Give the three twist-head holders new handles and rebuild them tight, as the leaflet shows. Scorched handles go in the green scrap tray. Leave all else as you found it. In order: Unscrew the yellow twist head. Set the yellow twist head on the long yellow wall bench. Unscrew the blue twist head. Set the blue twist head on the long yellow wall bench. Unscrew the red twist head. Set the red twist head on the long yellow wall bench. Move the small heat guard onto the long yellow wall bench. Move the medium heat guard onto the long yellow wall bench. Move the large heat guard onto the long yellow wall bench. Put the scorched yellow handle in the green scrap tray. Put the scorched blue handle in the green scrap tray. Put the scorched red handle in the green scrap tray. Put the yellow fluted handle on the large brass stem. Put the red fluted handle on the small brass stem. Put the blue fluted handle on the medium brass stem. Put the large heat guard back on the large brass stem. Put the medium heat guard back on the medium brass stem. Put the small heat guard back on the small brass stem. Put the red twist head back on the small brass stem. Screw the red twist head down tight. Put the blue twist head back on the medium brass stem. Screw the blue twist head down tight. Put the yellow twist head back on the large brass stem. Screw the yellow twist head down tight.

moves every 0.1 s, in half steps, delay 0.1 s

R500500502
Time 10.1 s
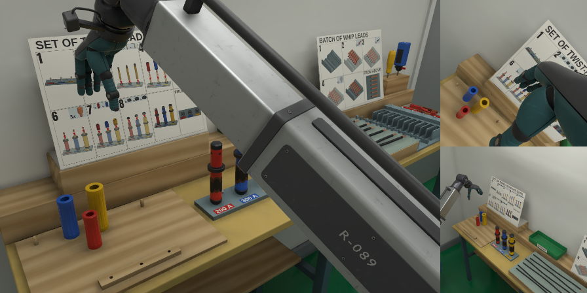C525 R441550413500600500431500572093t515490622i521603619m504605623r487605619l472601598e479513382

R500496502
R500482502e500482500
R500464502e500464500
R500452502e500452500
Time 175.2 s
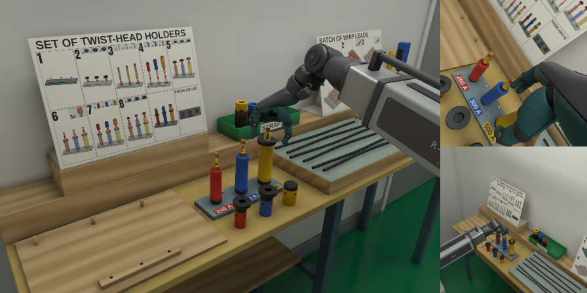C525 R531595456500600501406500535069t515505622i524589623m507589623r492531575l482531566e569550427

R497608440498458500500l500501502
R498592468498476500500r500500502l500501502
R499564488r500500502l500501504
R500534498498498500500
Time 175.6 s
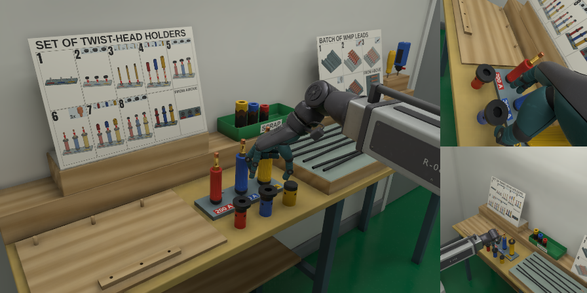C525 R530612447500600501401500516069t515505622i524589623m507589623r492531577l482532568e570562424

Rl500500502
hold
hold
R500516502t500504500i500498500m500497500
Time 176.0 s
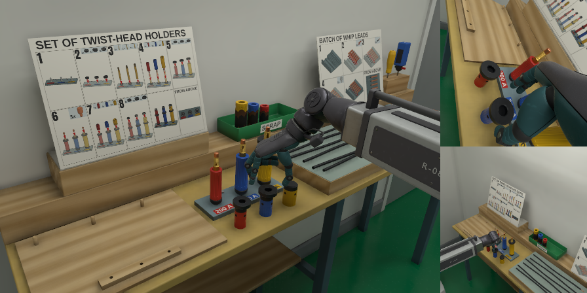C525 R530615447500600500401500516069t515505622i524589623m507589623r492531579l482532570e570566424

R500530502t500505500i500497500m500495500
R500536502t500505500i500495500
R500532500i500495500m500495500
R500518500i500495500m500495500
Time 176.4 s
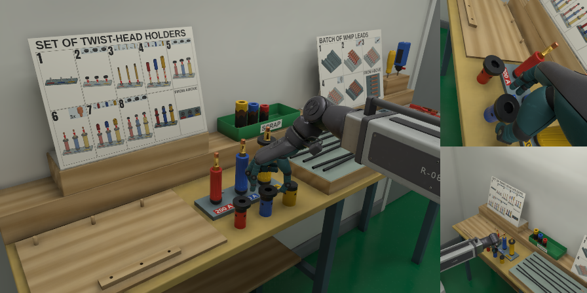C525 R530621447500600500401500516058t515511622i524584623m507583623r492531579l482532570e570571424

Rt500502500i500495500m500495500
Rt500503500i500495500m500494500
R498502502t500503500i500495500m500494500
Rt500504500i500495500m500494500
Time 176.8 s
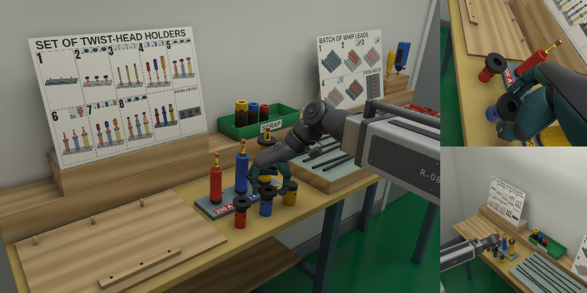C525 R530622447500600500401500516050t515513622i524579623m507577623r492531579l482532570e570572424

Rt500504500i500495500m500494500
Rt500499500i500495500m500499500
R500500502i500495500
Ri500495500
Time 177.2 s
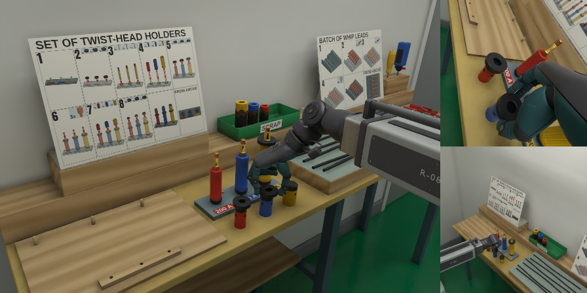C525 R530622447500600500401500516045t515513623i524573623m507574624r492531579l482532570e570572424

Rt500508499i500499500m500496499r500500499
Rt501516497i499496499m500492498r500499496l501499498
Rt501523495i499492498m499489497l501499496
Rt501522495i499490498m499488496r500499496l502499496
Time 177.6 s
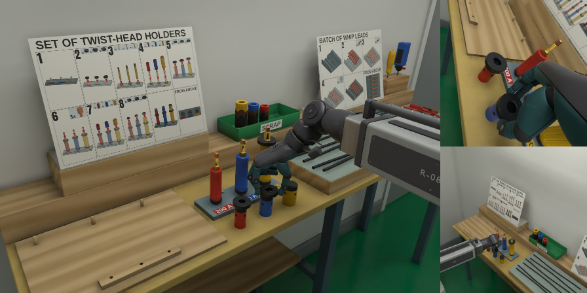C525 R530622447500600500401500516042t515516622i524572623m506573623r492531576l482531568e570572424

Ri499489498m499487496r500499496l502500496
Rt502521495r500499496l502500496
Rr500499496l501499496
R500498500r500499496l501499496
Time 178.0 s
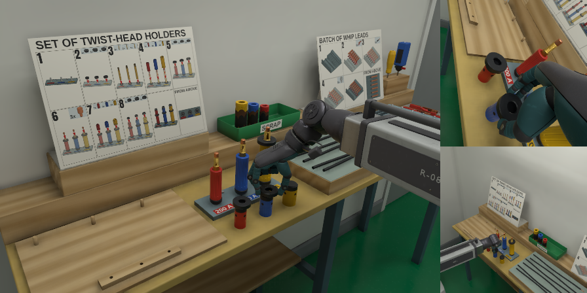C525 R530622447500600500401500516041t515516622i524571623m506573623r492529572l484531563e570572424

R500488500r500499496l500499496
R500474502r500499496
R499446504r500499496l500500498
R495420507500504500500r500500496l500501499
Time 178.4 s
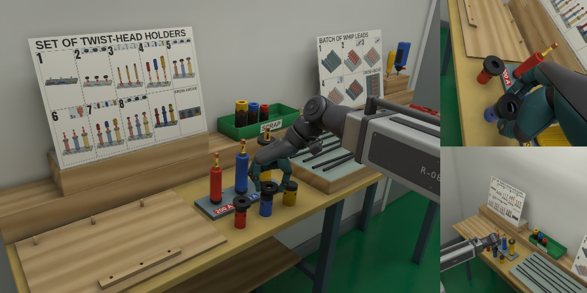C525 R530618447500600500401500516041t516516622i524571623m506573623r492528568l483530559e570570424

R490398513500514500500
R481388525500526500500
R469400542500544500500t501521495r500500497l501500500
R457424558498560500500
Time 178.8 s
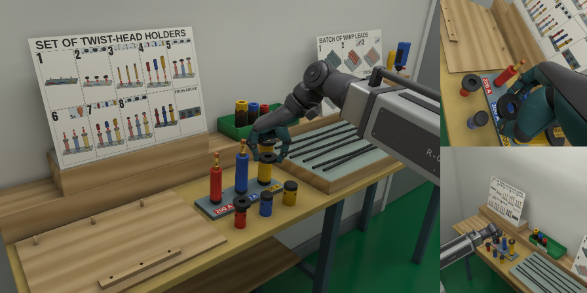C525 R527594452500600500406500534041t516516622i524571623m506573623r492528566l483531557e566549425

R448458569500570500500
R446486571502572500500
R455504558502562502500
R467510542502544502500
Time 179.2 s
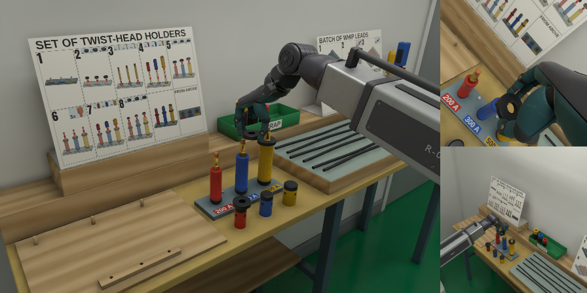C525 R518589464500600499429501571041t515516622i524571623m506573623r492528565l484531556e555544427

R483508522502524502500
hold
hold
hold
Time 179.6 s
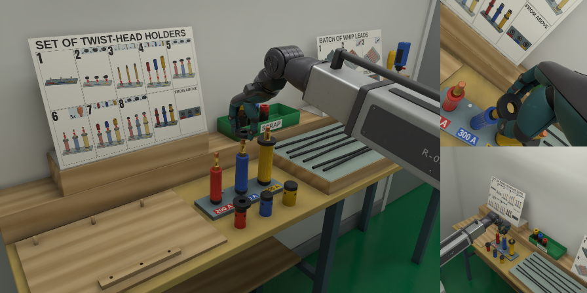C525 R514590468499600500441500581041t515516622i524571623m506573623r492528565l484531556e548545428

R498510502502500498500
R497520504
R496530502
R498538502
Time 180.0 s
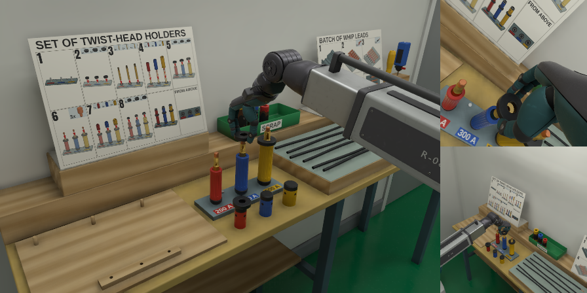C525 R514593468500600501441500581041t515516622i524571623m506573623r492528565l484531556e548547428

R500542502
R500542502
R500540500
R500536500
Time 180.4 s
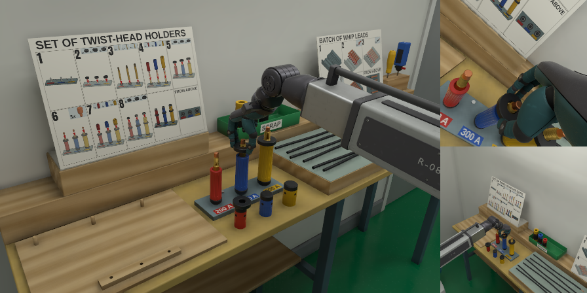C525 R514602468500600501441500581041t515516622i524571623m506573623r492528565l484531556e548554428

R500522502
R500508502
hold
Rt500521495m501488496
Rt500516497i499492499m501491498
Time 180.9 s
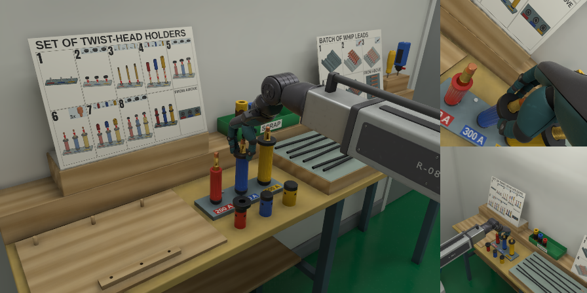C525 R514605468500600501441500581041t515516622i524571623m506573623r492528565l484531556e548558428

Rt500506499i499497499m500497499r500500499
R500502502t500499500i500501500m499500500r500500499l500500499
Rm499500500r499500500l499500500
R500496502t500499500i500501500m499501500r499500500l500500501
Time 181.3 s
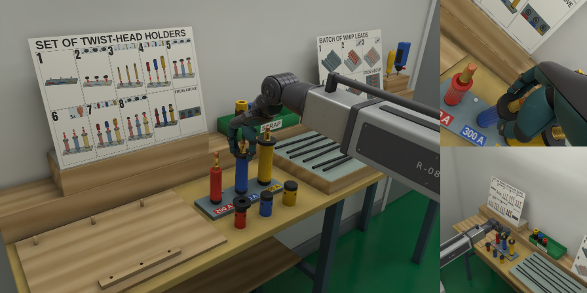C525 R514605468500600501441500581044t515514622i524573623m506574623r492528565l483531556e548558428

R500466502t500499500r501500500l500500501
R500436500t500497500i500503500m500503500r501500500l501500500
R498428486500492500500t500494500i500508501m500508500r500500503l500500502
R498442466500478500500t500492500i500512501m501511500r499500505l500501506
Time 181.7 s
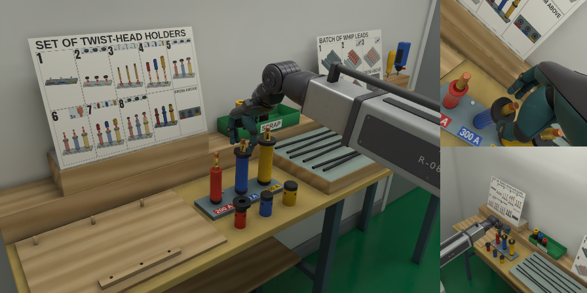C525 R514597468500600501441499581049t515512622i524575623m505577623r493528565l483531556e548552428

R496476436498456498500t500495500i500510500r499502508l499501510
R495510408498438498500t500499500r500501504l499501509
R494538390498426500500t500502500r499502505l500501505
R494556386498424500500r499502504
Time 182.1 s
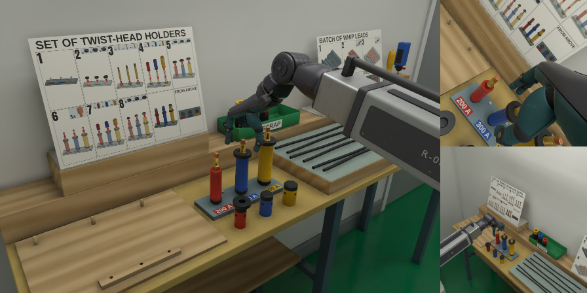C525 R513593452501600501417500555065t515506622i524587623m506586623r492529573l482531566e552547421

R495576408498438500500r500501503l500501502
R496588436498456500500r500501502l500501502
R498580466496476500500
R499560488498490500500r500500501l500500503
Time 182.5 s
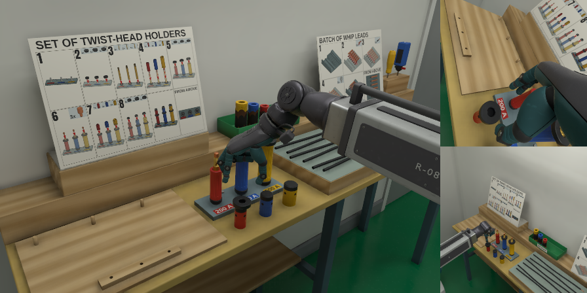C525 R512609435501600501402500519064t515508622i524587623m506587623r491531577l482533568e555559413

R500534498498496500500
Rl500500501
Rl500500501
hold
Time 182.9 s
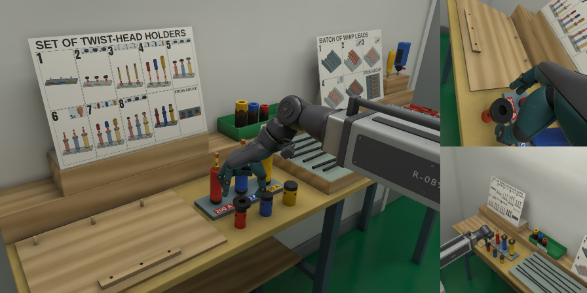C525 R512615434500600501401500516064t515508622i524587623m506587623r491531578l482532570e555566413

R500502502t500502500i500502500m500498500
R500514502t500506500i500499500m500495500
R500528502
R500534502498500502500i500497500m500495500
R500530502i500497500m500495500
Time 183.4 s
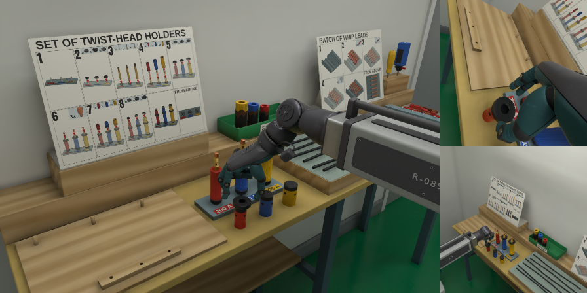C525 R512619434500600500401500516056t515513622i524586623m506582623r491531578l482532570e555570414

R500518502i500497500m500494500
Rt500501500i500497500m500494500
Rt500502500i500497500m500494500
Rt500503500m500494500
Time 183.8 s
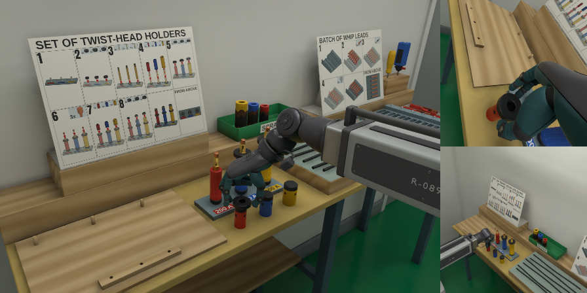C525 R512622434499600500401499516050t515514622i524583623m506576623r491531578l482532570e556572414

Rt500503500i500498500m500494500
Rt499499500i500498500m500499500
hold
Ri500497500m500500499
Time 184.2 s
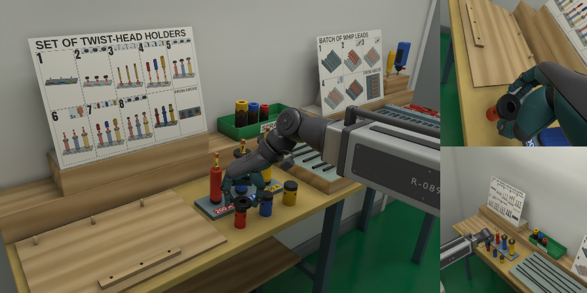C525 R512622434499600500401499516046t515515622i524580623m506572624r491531578l482532570e556572414

hold
Ri500497500
Ri500495500
Ri500492500
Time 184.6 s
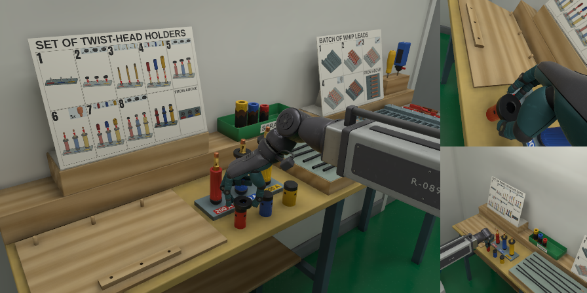C525 R512622434499600500401499516045t515514622i524576623m506572623r491531578l482532570e556572414

Ri500492500
Ri500492500
Rt500503500
Rt501510498i499496499m500497499r500500498l501500499
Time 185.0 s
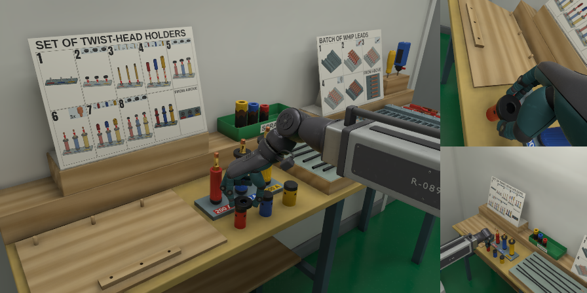C525 R512622434499600500401499516042t515513622i524568624m506572623r491531578l482532570e556572414

Rt502516497i499494498m500494498r500499496l501499496
Rt502519496i498492498m500493498l502499496
Rt502516497i498490498r500499496l502499496
Rr500499496l502500496
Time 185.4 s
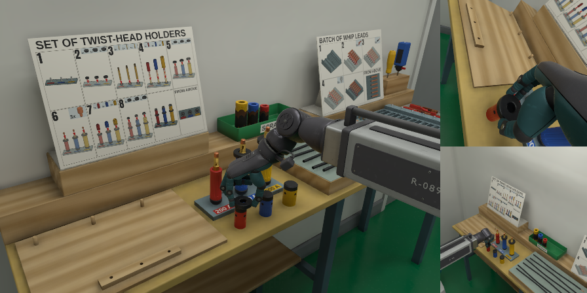C525 R512622434499600500401499516039t515516622i524569623m506571622r492530575l482531567e556572414

Rr500499496l501499496
Ri499490498r500499496l501499496
Rr500499496l500499496
R500498500
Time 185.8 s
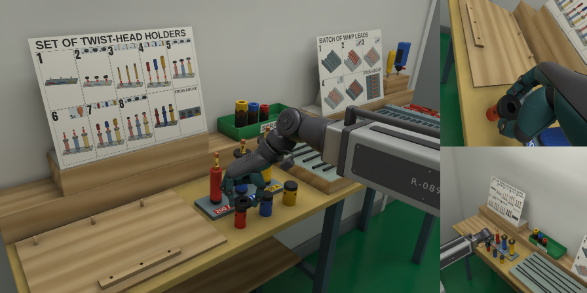C525 R512622434499600500401499516038t515516622i524569623m506571622r492529571l484530562e556572414

R500488500t501516497r500499496l500500498
R500472502r500499496
R499440504500502500500
R497408506500506500500r500500497l500501499
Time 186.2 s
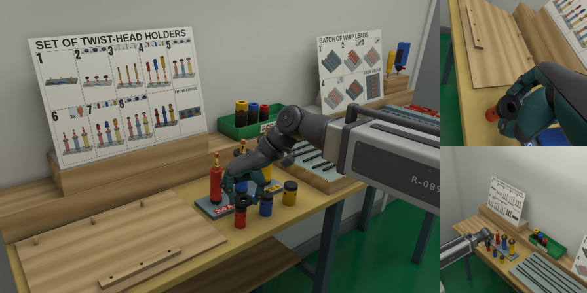C525 R512619434499600500401500516038t515516622i524569623m506570622r492528567l483530558e556569413

R492384513500512500500t502517497m499493498
R485378522500520500500t502519496i498489498m499492498
R474406537500536500500t502521496i498488498m500491498r500501498
R464446551500550500500t502522495i498487497m500490497r500501498
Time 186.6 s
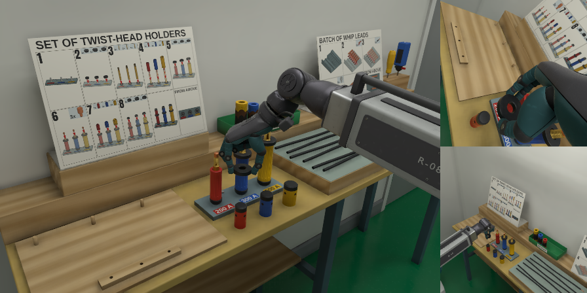C525 R510594437500600500404500527038t515516622i524568623m506570622r492528565l483531557e552548414

R452488566500568500500r500501498
R445514575500578500500l501500500
R450524567502568502500
R460520553502552502500
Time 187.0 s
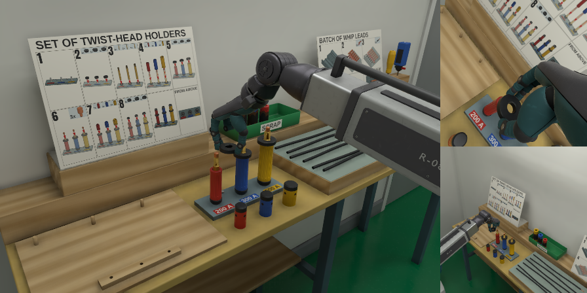C525 R500592450500600499428501569038t514516622i524568623m506570623r492529564l483531557e538548417

R479510529502530500500
R491504511
Rt502519496i499489498m500492498
Rt502516497i499491498m500494498
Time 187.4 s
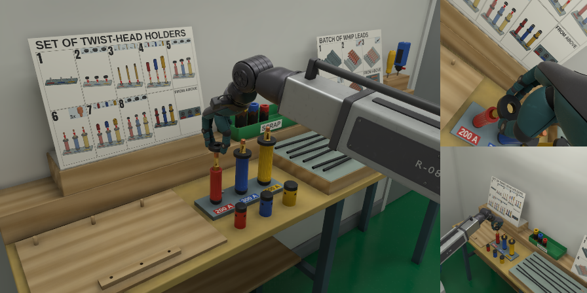C525 R496594455500600500442500581038t514516622i524568623m506570623r492529564l483531556e533549418

hold
R499508504502500502500m500493498
R499518504
R499530504
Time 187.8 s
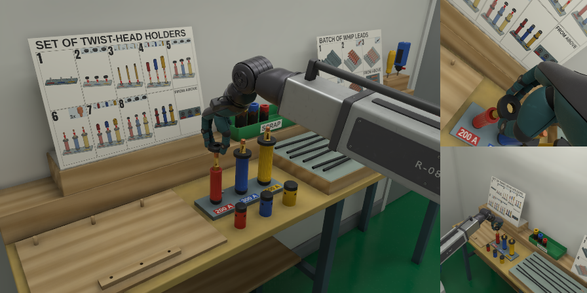C525 R496595455499600501442499581038t515516622i524569623m506570623r492529564l483531556e533549418

R498536502
R500540502
R500542502
R500540502
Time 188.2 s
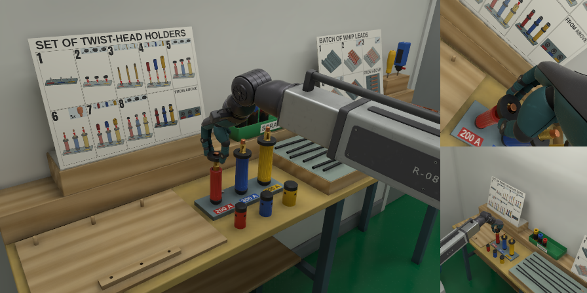C525 R496603456499600501442499581038t515516622i524569623m506570623r492529564l483531556e533557417

R500538500
R500522500
R500508502
Ri499490498
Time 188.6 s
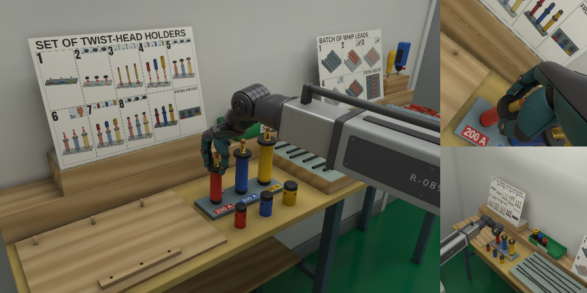C525 R496609456499600501442499581038t515516622i524568623m506570623r492529564l483531556e533561417

Rt501519496i498489498m500492497
Rt501515498i499491499m500493498
R500502502t500505499i499497499m500498499
Rt500499500i500501500m500501500r500500501
Rr500500501
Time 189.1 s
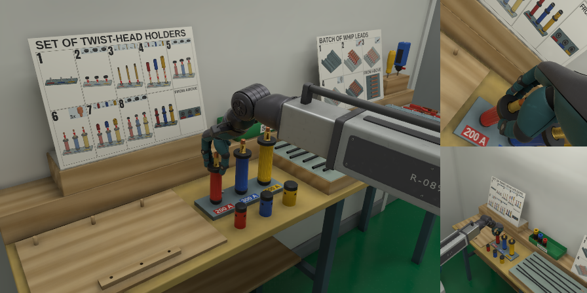C525 R496609456499600501442499581039t515516622i524569623m506571622r492529564l483531556e533561417

R500496502t500499500i500501500m500501500r500500499
R500466502t500499500m500501500r500500499
R502434500500498500500t500497500i500503500m500503500
R507416491500490500500t500494500i500508500m500508500r500500503l500500502
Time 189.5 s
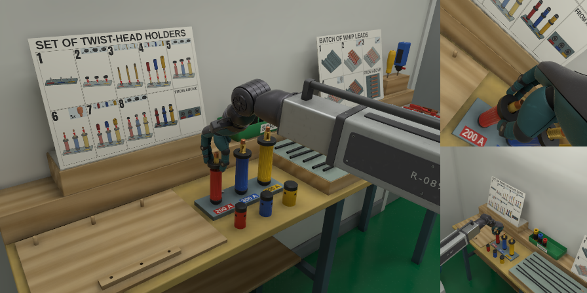C525 R496604456499600501441499581043t515514622i524571623m507573623r493529565l483531557e533559417

R516418480500478498500t500493500i500513500m500511500r499501507l499500508
R531450460500456498500i500511500m500509500r499501505l499500506
R545492440498436500500t500499500r499500503l499501509
R553538427498424500500t500502500m500502500r500501503
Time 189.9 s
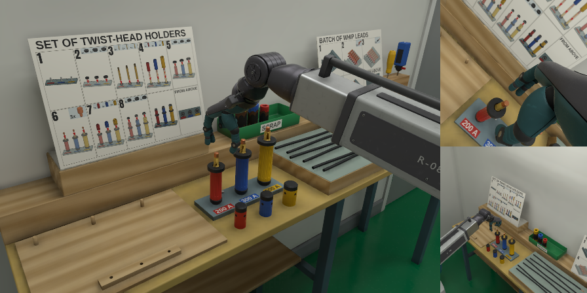C525 R501591449500600502424499565062t515507622i524584623m507584623r492530571l482531563e539547416

R555570427498422498500t500503500r500501503l500501506
R543596442498438498500r500501503
R530604462496458500500r499501503
R516590480496478500500r499501503l501501502
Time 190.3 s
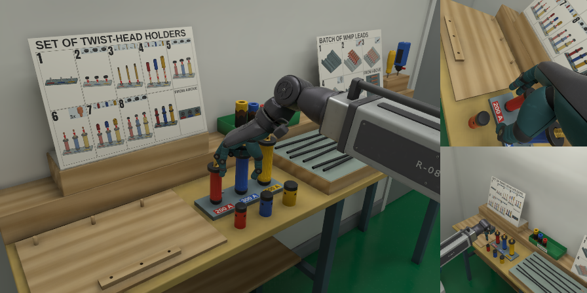C525 R511606436500600501403499523060t514510622i524585623m507585623r492531575l482531569e553557413

R507562493498492500500
R502532500r500500501
hold
hold
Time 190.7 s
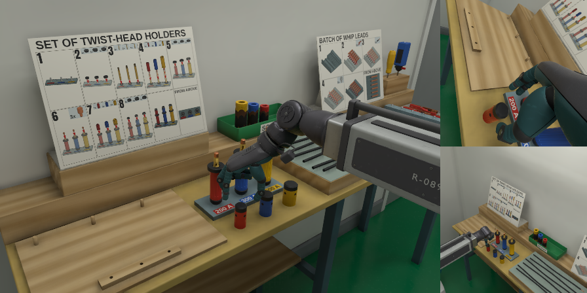C525 R512618434499600500401499516060t515510622i524585623m507585623r491532578l482532570e556568413

hold
R498524500500498498500t500504500i499499500m500497500
R498546500t500505500i499498500m500495500
R498554502i500498500
R500548502t500503500i500498500m500495500
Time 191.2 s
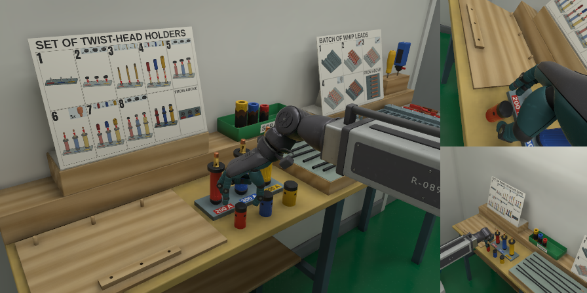C525 R512622434500600500401500515055t515513622i524584623m507582623r491532578l482532570e555572413

R500528502i500498500m500495500
Rm500495500
Rt500502500i500498500m500495500
Rt500502500m500496500
